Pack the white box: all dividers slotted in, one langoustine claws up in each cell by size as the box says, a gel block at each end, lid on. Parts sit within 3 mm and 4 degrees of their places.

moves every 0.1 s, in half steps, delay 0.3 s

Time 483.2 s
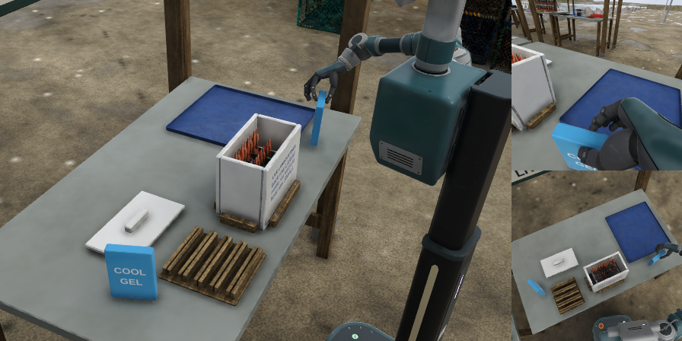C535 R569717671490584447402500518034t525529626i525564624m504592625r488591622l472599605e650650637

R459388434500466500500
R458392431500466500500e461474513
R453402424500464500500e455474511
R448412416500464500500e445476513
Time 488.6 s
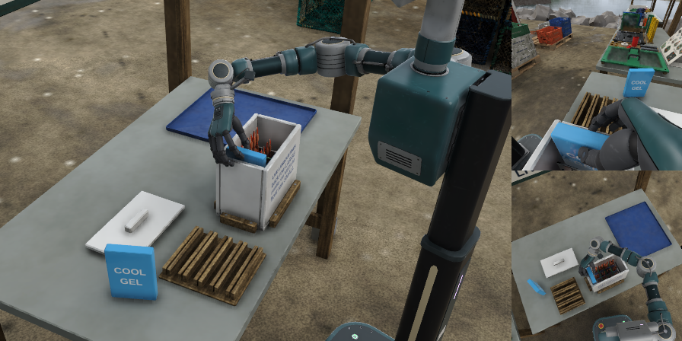C535 R502708565550584479457503410034t525529626i525564624m504592625r488591622l472599605e565656613

hold
hold
hold
R502498497
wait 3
Rt503522494r500486500
Rt505524493r497488501
Rt506524493r497485499
Rt507523492r499485498
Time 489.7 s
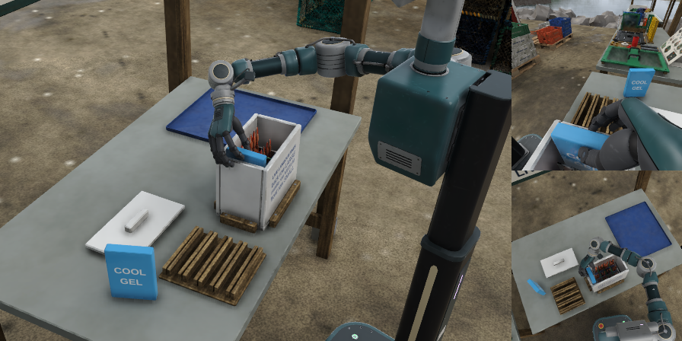C535 R502708565550584479457503410034t525529626i525564624m504592625r488587622l472599605e565656613

Rr499485497
Rr499485497
Rt506523492r498485497
hold
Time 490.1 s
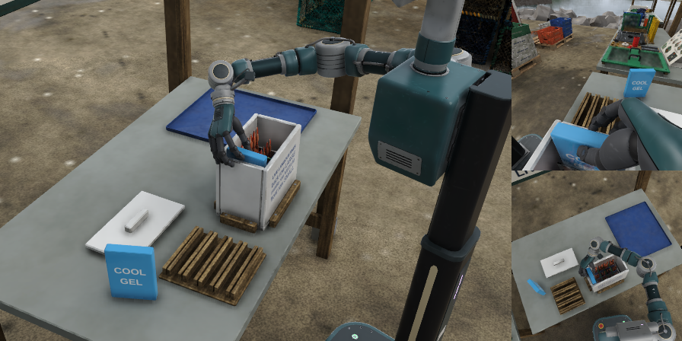C535 R502708565551584479458503409034t527529626i525565624m504592625r485579622l472599605e565656613

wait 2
Ri501508500r501486497
Ri500512501
Rt505523492i499514502r501485497
R499500497t504522493i501514501r502484497
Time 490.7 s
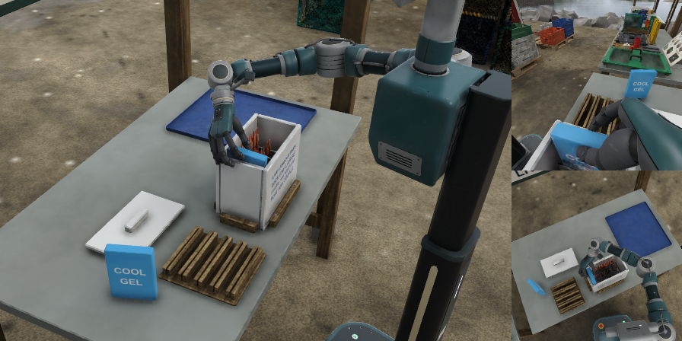C535 R502708565551584479459503409034t527529626i525564624m504592625r482578622l470598605e565656613

Ri502511499
Rt503521493i503509498
Ri502508499
Rt502521493
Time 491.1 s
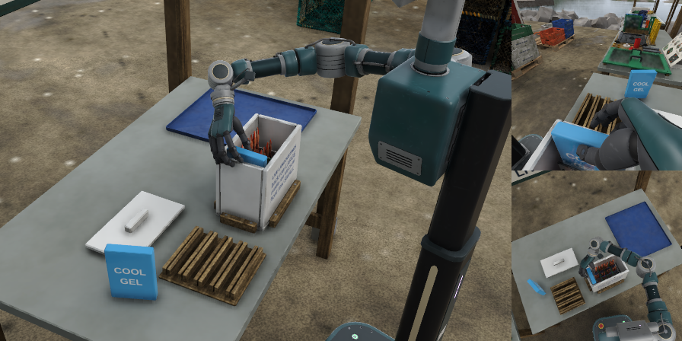C535 R502708565550584479459502409041t528531626i525582626m504592625r483579622l470599605e565656613

Rr501483496
hold
Rt502521493r502483496
hold
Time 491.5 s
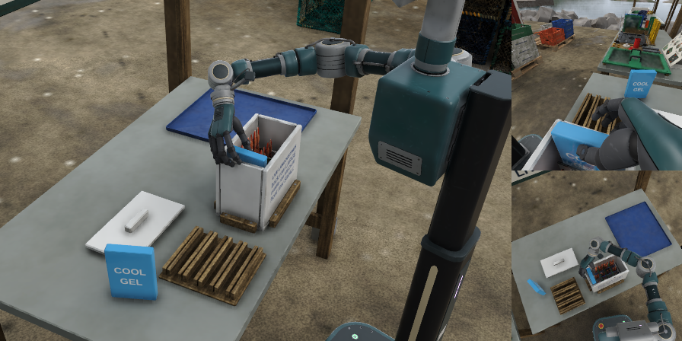C535 R502708565550584479459502409046t527531626i528591624m504592625r483579622l470599605e565656613

hold
R499500497504504500500t501521493
R498504495505504503500
R498508495510504508500
R498514492516504513500
R499518493521504516500r501484497
R499524493525504521500
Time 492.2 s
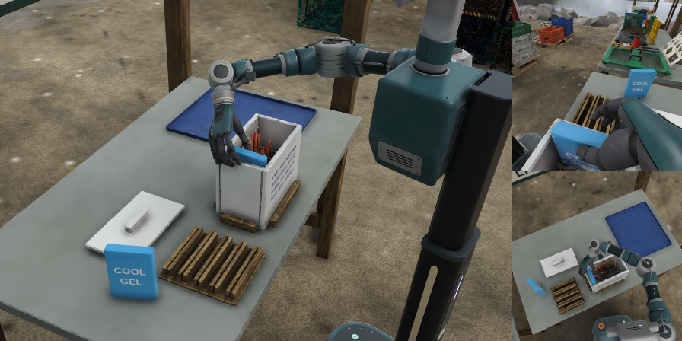C535 R502708565548585481459503409047t527530626i528591624m504592625r484579622l471599605e565656614

R499528493529502523500t500524493
R501530494528502525500
R501530494528502525500r501485498e514482517
R501530494526500524500e509480512
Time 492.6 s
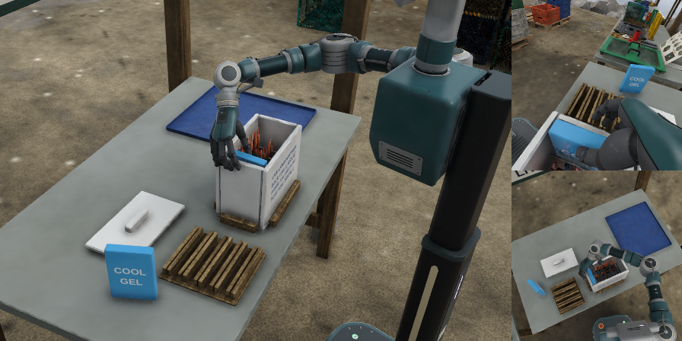C535 R502713565534594497458511410049t528528626i528591624m504592625r484578621l471599605e568654617

R501530494523500520500e505484507
R501530494519500515500e503494504
R501528494512502507500t500525492e498500499
R500524496505504498500
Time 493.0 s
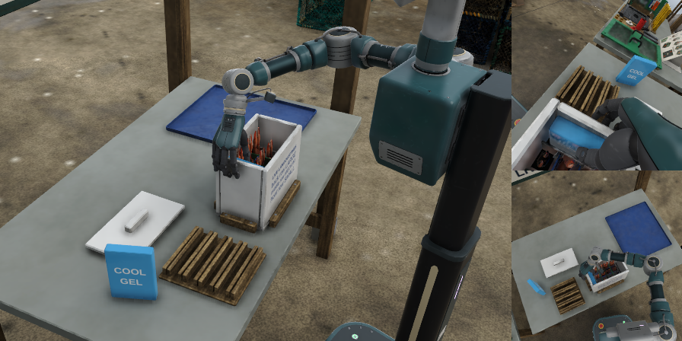C535 R501718565518598512458518411049t527527626i528591624m504592625r484578621l471599605e570650620

R500516496
Rt500525492
hold
Rr502486498
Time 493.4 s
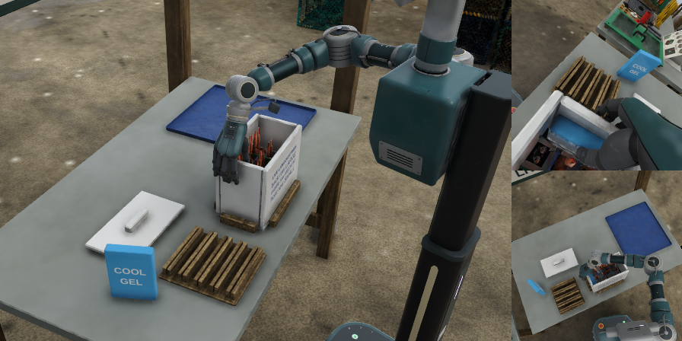C535 R501721565516598515458520412049t527527626i528591624m504592625r483577621l471599605e570651619

Rt499525492
R502506497500504496500
R503506495498504492500
R503508495495504488500
R504508493496502486500
R506506494498502487500
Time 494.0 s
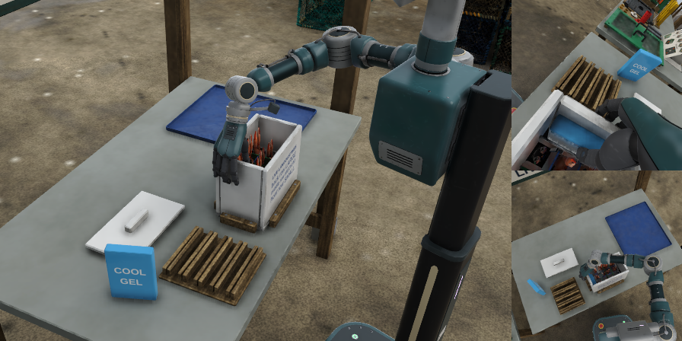C535 R501721565518597514458520411049t526527626i528591624m504592625r484578621l471599605e570651619

Rt500525493
hold
hold
R504502493500504496500
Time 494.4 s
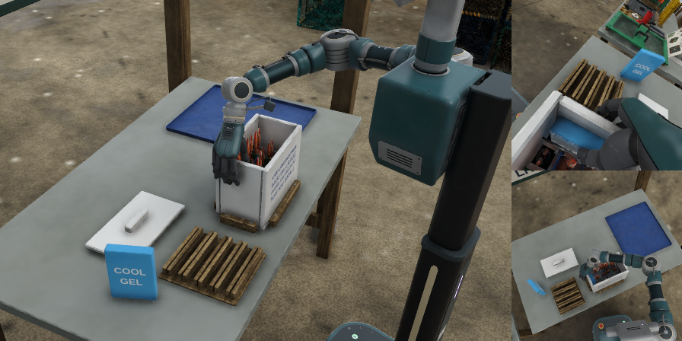C535 R502722565524597511459520411049t525528626i528591624m504592625r484578621l471599605e569652618

R503500495499502493500
R503498495497502489500t500525492
R501498494496502486500
R500496496496502486500
R500496496498502487500
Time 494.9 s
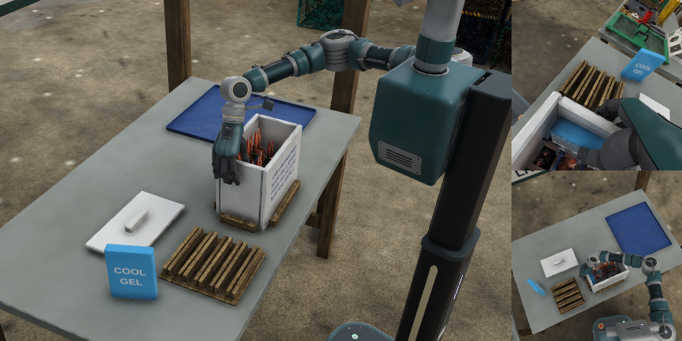C535 R502721565527596509460520411049t524528626i528591624m504592625r483578622l471599605e568653617

R500496496499502490500
Rt501524493
hold
hold
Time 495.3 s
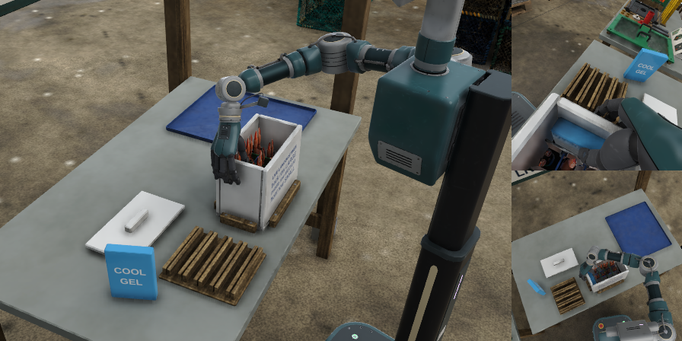C535 R502721565533594507461520410049t524528626i528591624m504592625r483578622l471599605e566654615

R504500493500504496500
R504500493501506494500
R504502493499508493500
R507502492499508493500
Rr502486498
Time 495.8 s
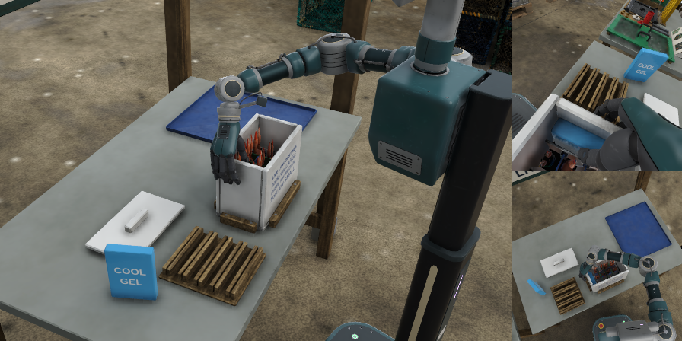C535 R502721565534594506460520411049t523528627i528591624m504592625r483578622l471599605e566654615

hold
R504502493t504524492
hold
hold
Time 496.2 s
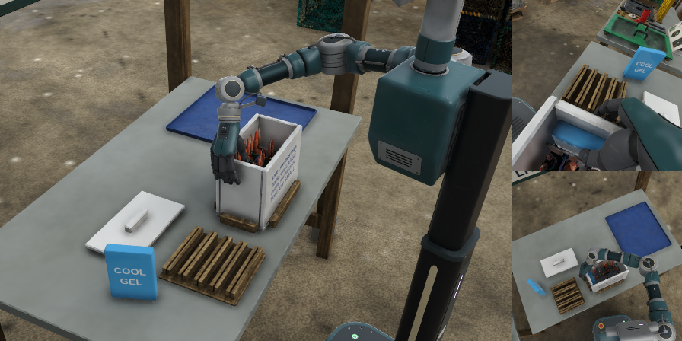C535 R502721565535593504458520411049t522527627i528591624m504592625r484579622l471599605e567654615

R508502490
R512502491r501486498
R515502490t505525492
R516502488
R516502488t506524493r502485498
R516504488
R515504490
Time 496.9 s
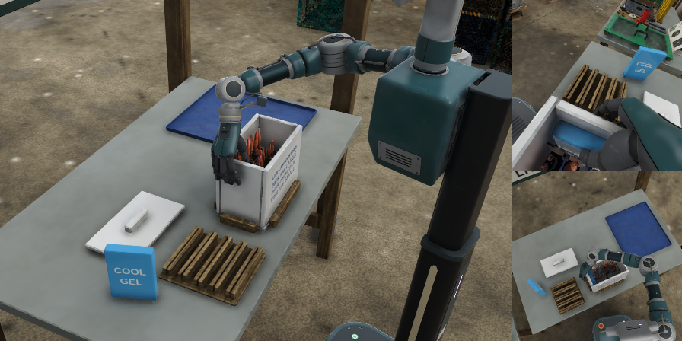C535 R503721564535593504458520411049t521528626i528591624m504592625r483579622l470599605e567654616

R512502491
Rt507524493
hold
Rt508524493
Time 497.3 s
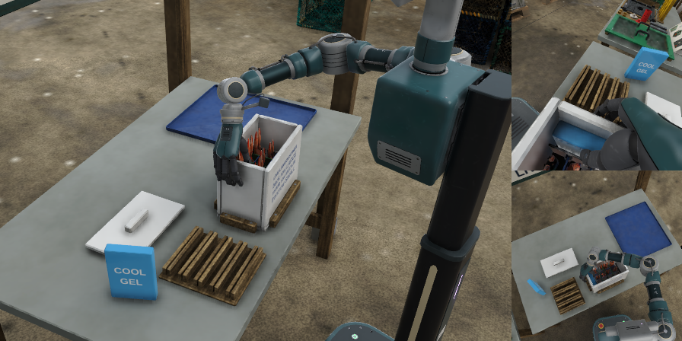C535 R504722564535593504458520411049t520528626i528591624m504592625r483580622l470599605e568655617

R509500491501502494500
R509500491499502493500
R510500490498502492500t509523492
R512500491499502490500r502485498
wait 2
